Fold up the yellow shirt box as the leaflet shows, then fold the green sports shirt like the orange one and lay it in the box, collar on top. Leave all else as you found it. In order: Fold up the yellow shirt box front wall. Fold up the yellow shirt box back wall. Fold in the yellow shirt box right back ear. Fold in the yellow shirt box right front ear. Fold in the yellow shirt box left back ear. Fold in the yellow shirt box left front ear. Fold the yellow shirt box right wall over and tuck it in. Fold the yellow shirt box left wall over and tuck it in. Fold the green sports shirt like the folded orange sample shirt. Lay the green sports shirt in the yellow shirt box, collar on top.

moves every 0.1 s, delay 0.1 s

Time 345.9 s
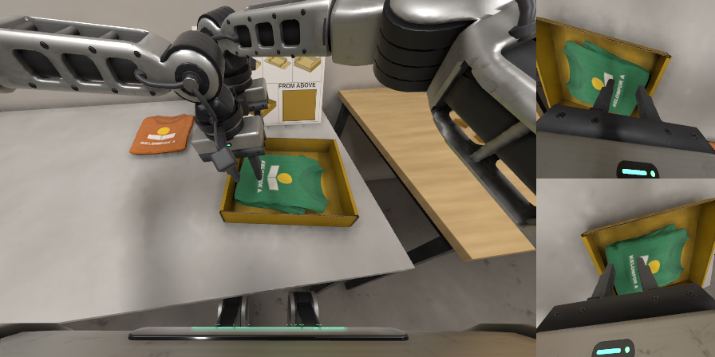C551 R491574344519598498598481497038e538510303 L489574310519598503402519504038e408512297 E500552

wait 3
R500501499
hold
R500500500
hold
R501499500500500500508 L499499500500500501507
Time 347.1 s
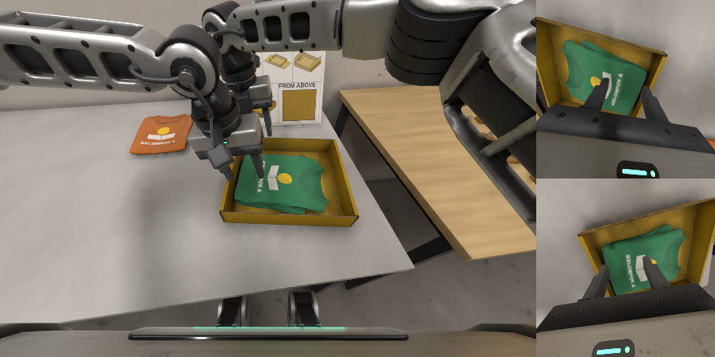C551 R494572343518598498598482497059e543508304 L488572310518598503402518504056e407511296 E500552

R527476498500500504500 L486483497499500503500
R527476497500500504507e533482494 L486483497499500503510
R528479495500500503500 L486483497
R530481494500500503506 L486483497500500503506
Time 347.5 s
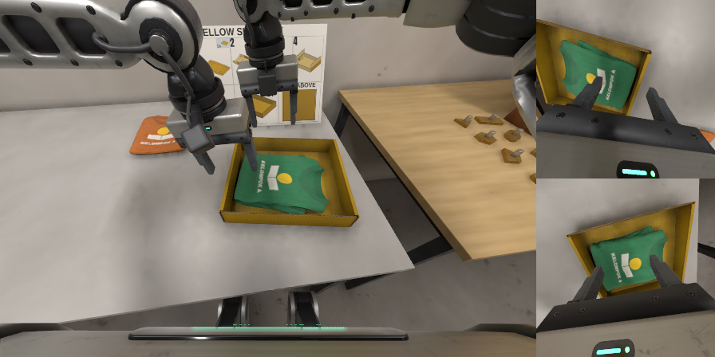C551 R505561342512599498599488497080e558500302 L482565308514599502401514504077e403508293 E500552

R530483492 L485485496500500503500
R531485491500501502505 L484486496499500503506
R531486490500500502500 L483486495499500503500e492492490
R532485490500500502506 L484485495500500503506e492491489
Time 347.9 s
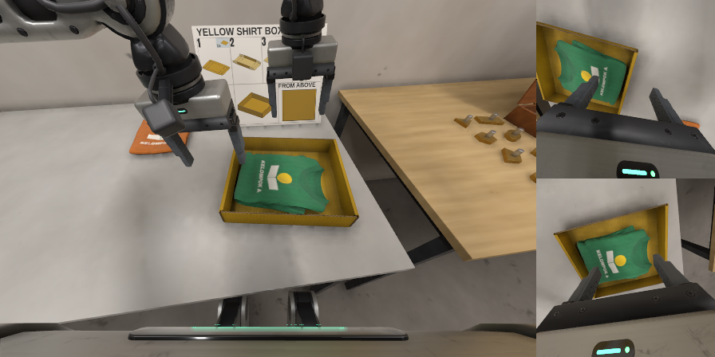C551 R518554339508600499600492496091e573495298 L475558307510599501401510504089e399506289 E500552

R532484490500500502500 L484486495500500503500e492494490
R531485490500500502505 L483486496499500503506e492495490
R531485491500500502500 L483486496499500504500
R531485491500500502505 L484486496500500504505
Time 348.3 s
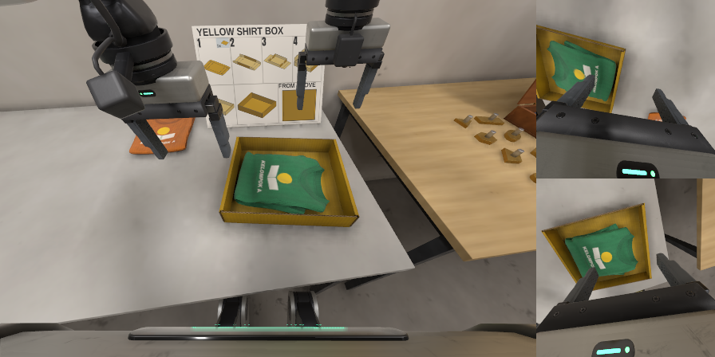C551 R532547334504600500600496496102e587493291 L468551305506600501400506504101e395502284 E500552

R529486491500500502500 L485487496500500503500
R527488491500500501500 L486488496500500502503
R522490493500500501500 L488490497499500502500
R517492495500500501500 L491492497499500502500
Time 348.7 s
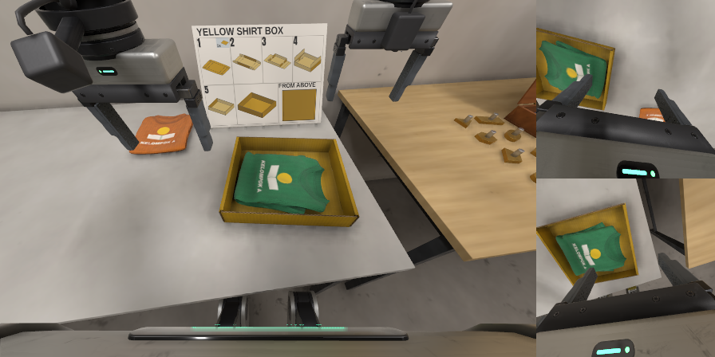C551 R545541330501600500600499496107e599494283 L461545303502600501400502504109e392501280 E500552

R509496498 L495496499
R502499499
R500500500 L500500500
hold
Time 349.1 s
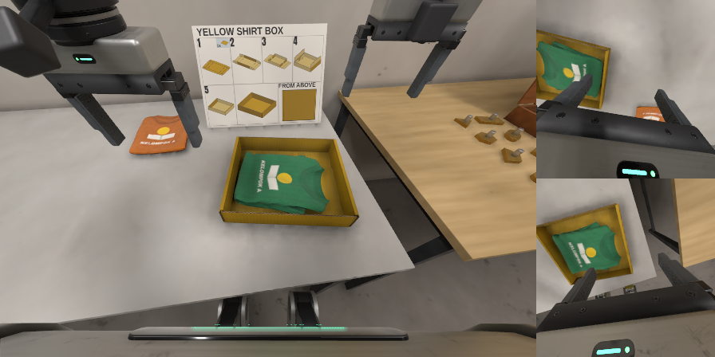C551 R549539329500600500600500496107e602494280 L458543302500600500400500504109e391501279 E500552

hold
hold
hold
hold
